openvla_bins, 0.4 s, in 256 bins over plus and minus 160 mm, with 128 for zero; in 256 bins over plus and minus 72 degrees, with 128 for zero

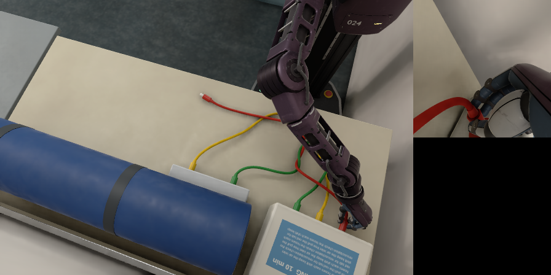R 380 231 785, -18 69 70, 90 41 -18, 9, tips 10 27 104, 21 48 105, 5 50 105, -9 36 47, -18 35 42. Base. Camera 898, -5 -31 -95

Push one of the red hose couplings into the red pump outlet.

124 132 128 126 130 127 0 128 130 126 127 127 128 128 127 128 128 128 128 128 128 128 128 128 128
